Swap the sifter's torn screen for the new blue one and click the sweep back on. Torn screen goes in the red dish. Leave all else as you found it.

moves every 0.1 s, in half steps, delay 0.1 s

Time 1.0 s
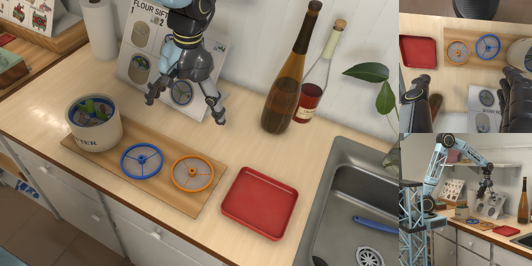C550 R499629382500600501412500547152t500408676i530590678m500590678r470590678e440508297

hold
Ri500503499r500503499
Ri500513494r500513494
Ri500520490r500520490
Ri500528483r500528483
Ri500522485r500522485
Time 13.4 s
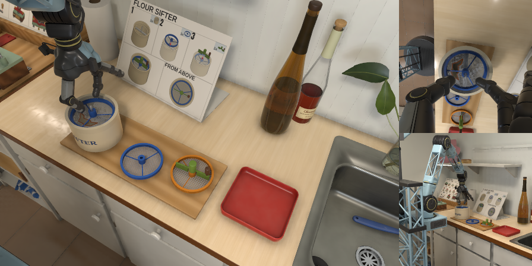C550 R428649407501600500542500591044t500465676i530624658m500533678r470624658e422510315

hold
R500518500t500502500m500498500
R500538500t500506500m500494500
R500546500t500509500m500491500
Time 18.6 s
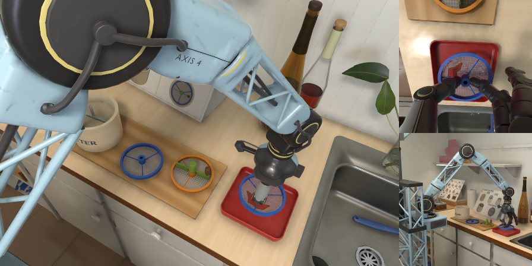C550 R552676349500600500550500587017t500479675i530596676m500519678r470596676e477529308

R503546499m500493497
R500532500t500504499i500501500r500501500
R500514500i500503499m500494498r500503499
R500506500i500504498r500504498
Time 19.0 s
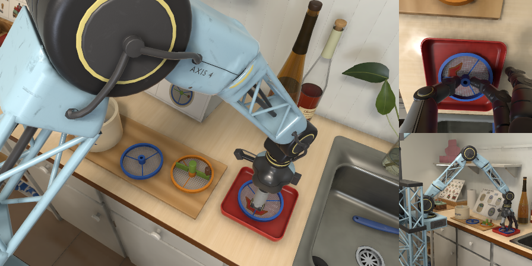C550 R553684349500600500550500587018t500478676i530596676m500519678r470596676e481533310

Ri500504498m500494498r500504498
Ri500504498r500504498
Rt500503499m500496499
Rt500501500i500499500m500499500r500499500
R500502500t500499500i500497501m500501500r500497501
hold
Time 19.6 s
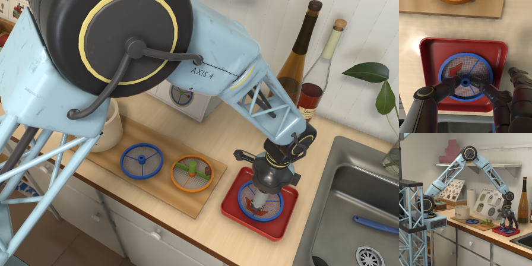C550 R553685349500600500550500587019t500478676i530600674m500520678r470600674e482533310

Rt500499500m500501500
Rt500499500
R498496499t500497500m500503500
R496476500t500493500i500509496m500506500r500509496
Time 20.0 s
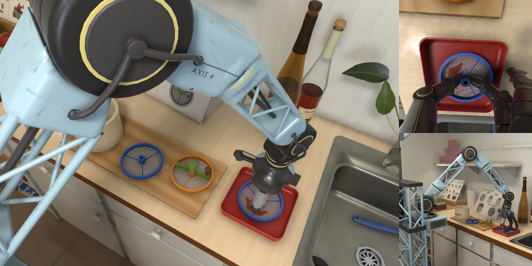C550 R553685349500600500550500587022t500477676i530598674m500521678r470598674e482533310

R490452504t500490500i500518490m500510500r500518490
R467438513500498500500t500491500i500519488m500509500r500519488
R444436521i500515489r500515489
R424440528i500510492r500510492
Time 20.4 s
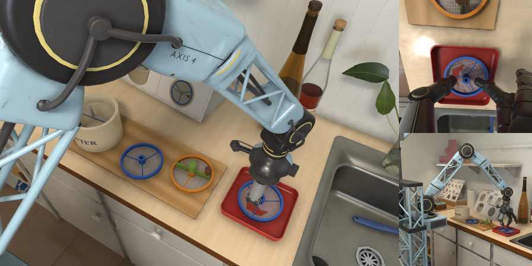C550 R548675351500600500549500587040t500467676i530615665m500531678r470615665e476528309

R410448531499498502500i500507494r500507494
R402462534499496502500
R402474536500496500500
R399486537500496500500i500501499r500501499
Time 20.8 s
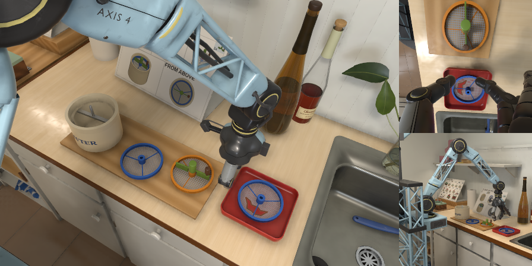C550 R528665358501600500548500588044t500466676i530624658m500532678r470624658e461519307

R396494538499496502500
R394498537499496502500
R396500538499496502500
R397498536499496502500
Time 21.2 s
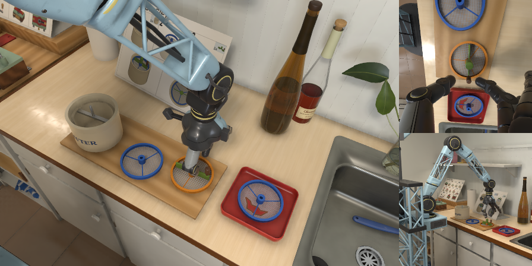C550 R503664367501600500545500589044t500466676i530624657m500533678r470624657e447513307

R397500536499496502500
R394504537500496500500
R397508536500496500500
R404522535
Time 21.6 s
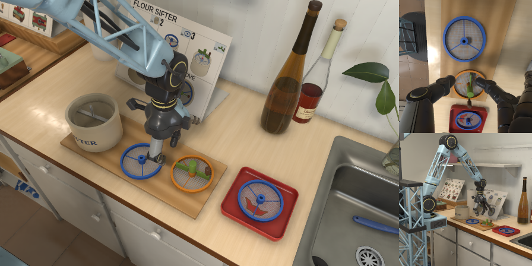C550 R483664374501600500543500590044t500466676i530624657m500533678r470624657e440511308

R415538530501498503500
R435544523501498503500
R458540513
R481522505
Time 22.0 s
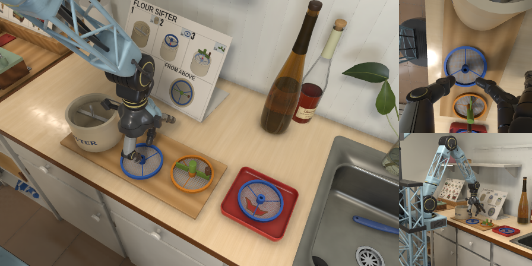C550 R467672380500600500541500591044t500466676i530624657m500533678r470624657e436513314

R495506502
hold
hold
R500516500t500503500m500498500
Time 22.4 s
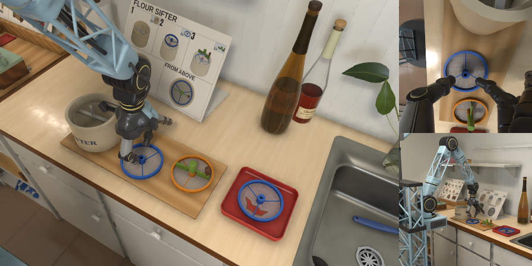C550 R466674381500600500541500591044t500466676i530624657m500533678r470624657e436513316

R498530499t500506500m500495500
R500536500t500509500m500491500
R500532500t500511500m500489500
R499524497t500506500m500489500
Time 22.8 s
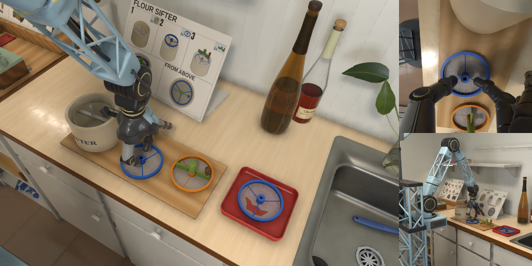C550 R466680381500600500541500591031t500472676i530624657m500526678r470624657e438516320

R500514500t500506500m500495500
R500506500t500503499m500498499
Rt500505498i500498502m500495497r500498502
Rt500507497i500494505m500490496r500494505
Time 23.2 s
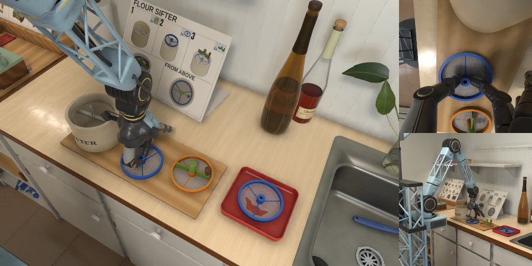C550 R465682381500600500541500591019t500477676i530624657m500520678r470624657e440517322

Rt500507497i500493506m500488496r500493506
Ri500492506r500492506
Ri500492506r500492506
R500496500i500492506r500492506
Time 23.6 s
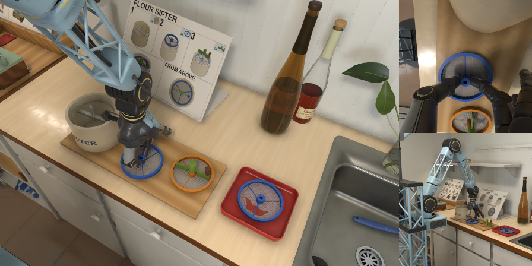C550 R466683381500600500541500591017t500479675i530615664m500519677r470615664e440517322

R498482499i500492505r500492505
R495462502i500492505r500492505
R491436505i500492505r500492505
R487416510i500492505r500492505
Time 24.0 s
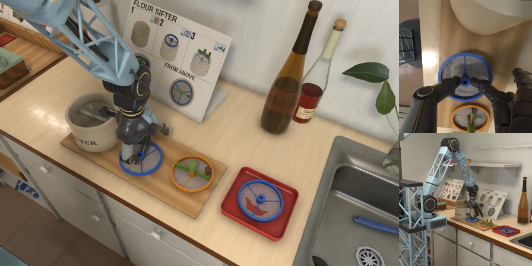C550 R465677381500600500541500591017t500479675i530607670m500519677r470607670e438515320

R483406515i500492504r500492504
R479406515
R473418519i500495502r500495502
R466432525
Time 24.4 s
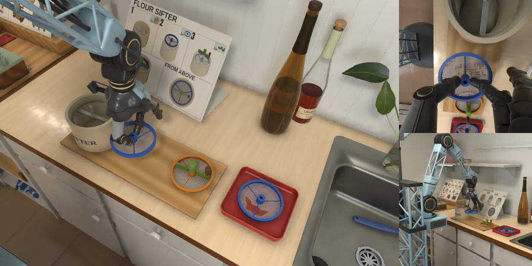C550 R460655384500600501542499591017t500479675i530597675m500519677r470597675e428508305

R448450537
R433464549
R422476555
R419486558
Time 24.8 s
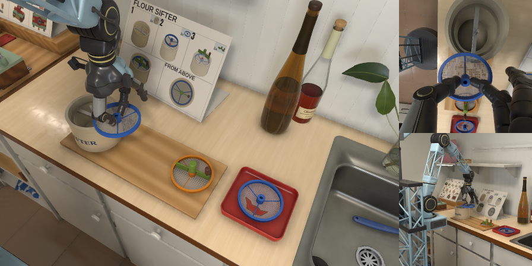C550 R449647392500600500542500591017t500479675i530596676m500519677r470596676e424507304

R417494555500500500500
R423500553
R438504542
R458506529
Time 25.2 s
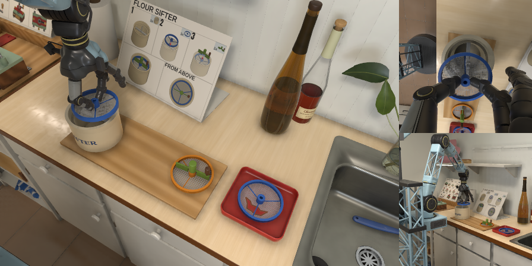C550 R432646404500600500542500591017t500479675i530596676m500519677r470596676e421509310

R481504516
hold
hold
R501500498
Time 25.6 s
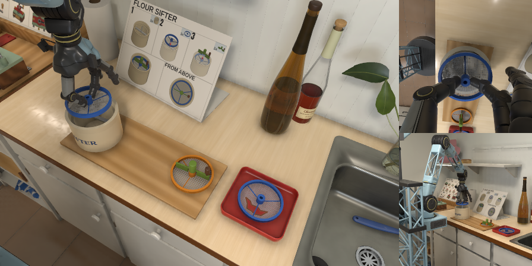C550 R428647407500600500542500591017t500479675i530596676m500519677r470596676e420510314

hold
R501508498
R501518498503500499500e509504506
R501522498
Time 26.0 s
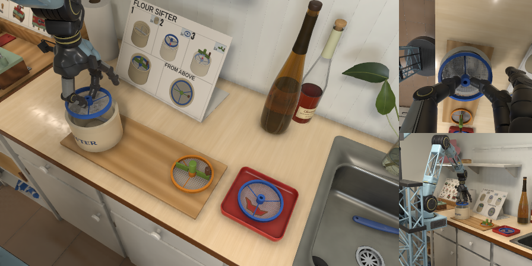C550 R428648407500600500542500591017t500479675i530596676m500519677r470596676e420510314

R500518500
hold
hold
hold
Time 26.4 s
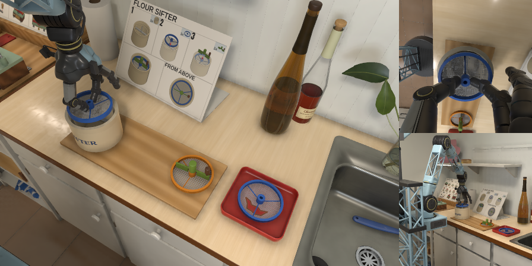C550 R428651407500600501542499591017t500479675i530596676m500519677r470596676e422511315

hold
hold
R500520500
R500540500
R502544501
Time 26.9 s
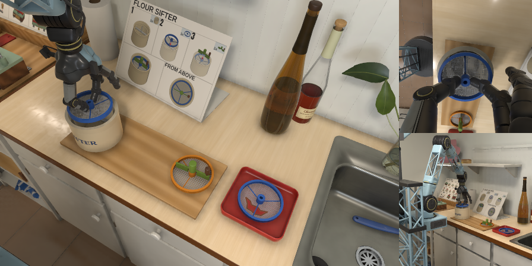C550 R428652407500600501542499591017t500479675i530596676m500519677r470596676e422511316

R501532498
R501516498
R500504500
hold
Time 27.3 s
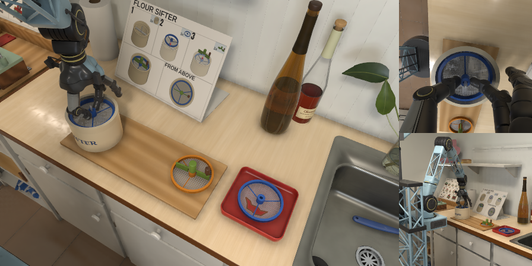C550 R428660407500600501542499591017t500478675i530596676m500519677r470596676e423513321

hold
R500500500t500503499m500495498
R500502500t500499500m500499500
Rm500501500
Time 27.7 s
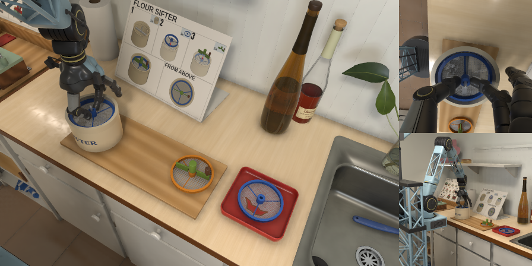C550 R428660407500600501542499591017t500478675i530596676m500519677r470596676e423513321

Rt500499500
Rt500499500m500501500
R500496500t500499500m500501500
R500474500t500495500i500502499m500505500r500502499
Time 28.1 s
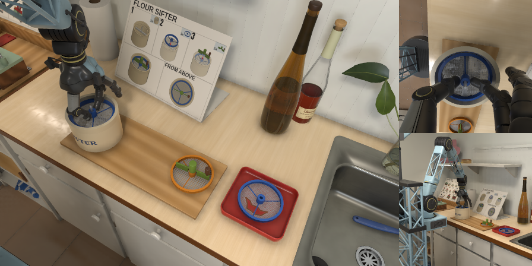C550 R428660407500600501542499591021t500476675i530596676m500521678r470596676e423513321

R503452499t500491500i500514492m500509500r500514492
R509440495t500490500i500517491m500510500r500517491
R522446489i500516490r500516490
R545464479i500514490m500504500r500514490
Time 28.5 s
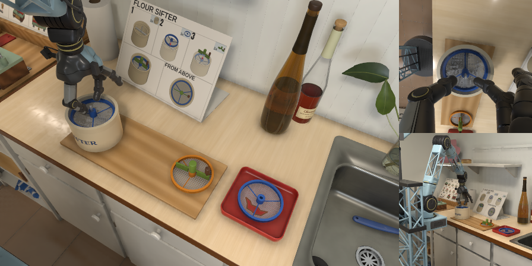C550 R430649406501600502542498591040t500467676i530612667m500530678r470612667e422510313

R569484467i500512491r500512491
R585502459i500509493r500509493
R594514454i500505496r500505496
R597520453
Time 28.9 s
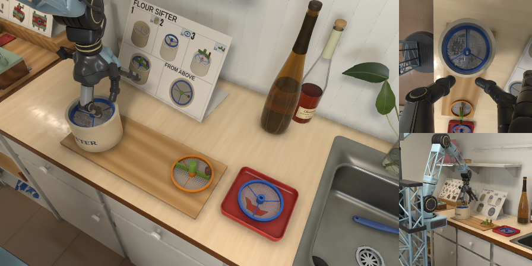C550 R444648399500600502541498591043t500466676i530623658m500532678r470623658e424508309

R597524453
R594526454498502499500
R594526454
R594528454498500499500
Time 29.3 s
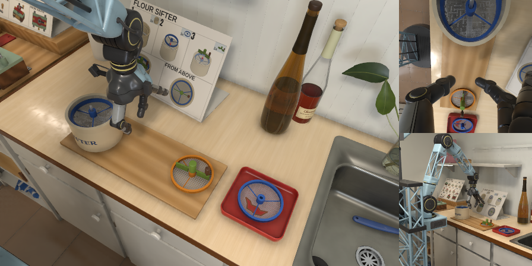C550 R467653387500600501542499591043t500466676i530625657m500532678r470625657e431509307

R596528454
R596526454500500500500
R594526454
R594526454
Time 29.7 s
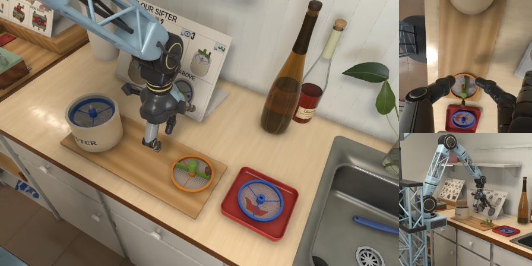C550 R486659379499600500542500591043t500466676i530625657m500532678r470625657e438511308

R588526458
R567526467
R546524477
R522516489
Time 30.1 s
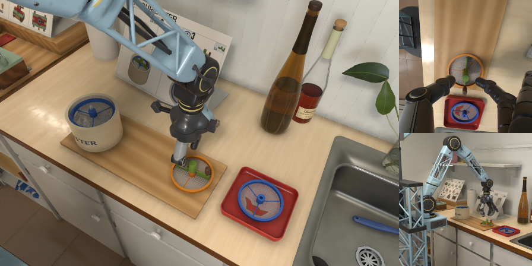C550 R502664370499600501542500591043t500466676i530625657m500532678r470625657e447514308

hold
hold
hold
R500518500t500501500m500499500
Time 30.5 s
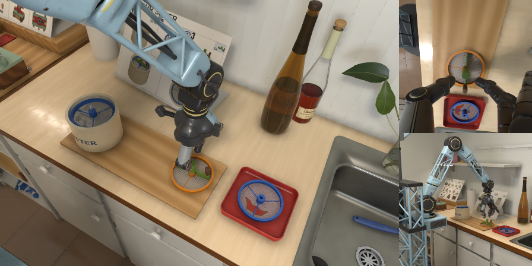C550 R504666370500600500542500591043t500466676i530625657m500532678r470625657e449515309

R500536500t500504500m500495500
R499542502
R499536502t500504500m500496500
R500526500500500500500t500504500m500496500
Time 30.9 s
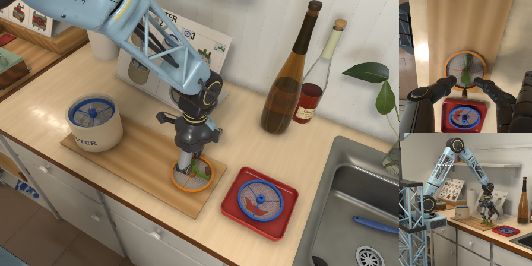C550 R504673370500600500542500591036t500469676i530625657m500528678r470625657e452517312

R500516500t500504500m500496500
R500506500t500504500m500496500
Rt500504500m500496500
R500500500t500504500m500496500
